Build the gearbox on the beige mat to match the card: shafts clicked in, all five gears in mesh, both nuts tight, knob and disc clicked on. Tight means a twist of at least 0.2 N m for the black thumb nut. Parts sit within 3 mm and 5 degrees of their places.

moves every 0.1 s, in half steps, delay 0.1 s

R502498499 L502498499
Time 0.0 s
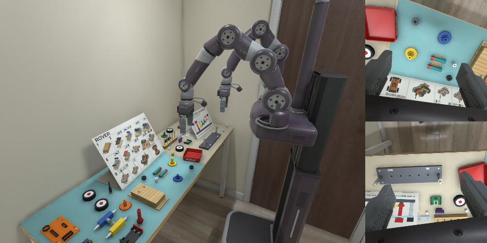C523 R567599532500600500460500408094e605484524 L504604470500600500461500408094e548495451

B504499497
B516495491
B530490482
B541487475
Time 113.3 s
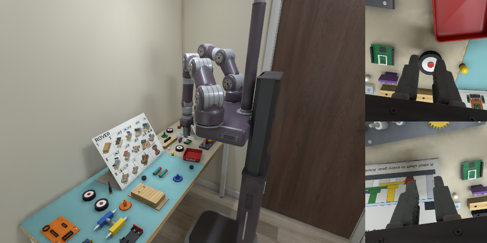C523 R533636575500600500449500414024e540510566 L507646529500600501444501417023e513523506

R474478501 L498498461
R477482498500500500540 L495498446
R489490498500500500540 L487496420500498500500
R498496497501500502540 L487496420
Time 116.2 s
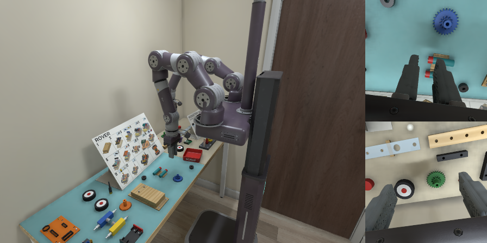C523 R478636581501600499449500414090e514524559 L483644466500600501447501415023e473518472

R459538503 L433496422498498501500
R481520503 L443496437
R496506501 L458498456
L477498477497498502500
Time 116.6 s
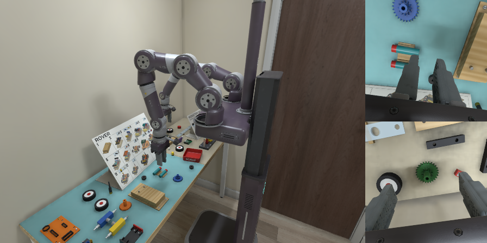C523 R469644582500600500448500415090e510536558 L470644450501600502448502415023e464517450

hold
hold
hold
hold
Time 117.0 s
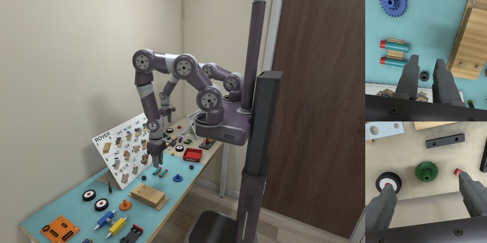C523 R468645582499600500448500415090e510536558 L467644447500600501448501414023e463517447

L502498499
hold
R503498501 L503498501
hold
hold
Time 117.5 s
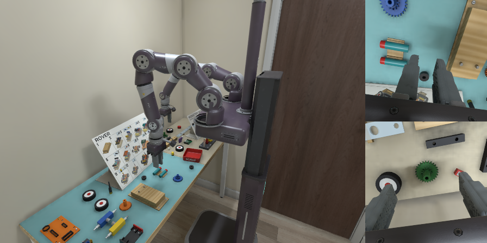C523 R469645582499600500448500415090e510536558 L466644447500600500449500414023e463517447

hold
R492518506500500500460
R483538514500500500460
R481552515500500500460
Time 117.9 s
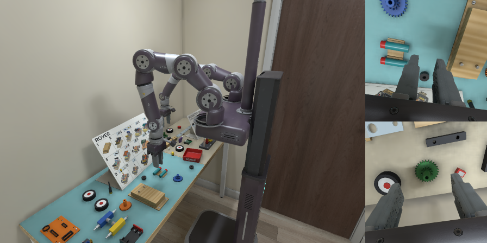C523 R467647583500600500448500415054e509538559 L467644447500600500448500414023e463517447

R483560514500500500475
R491566508
R498564504
R502554499
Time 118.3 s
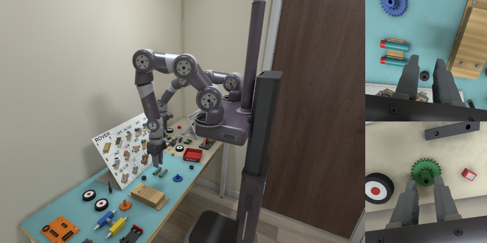C523 R464663586501600499448500415025e508559560 L466644447500600500448500414023e463516447

R502540499
R502520499
hold
hold
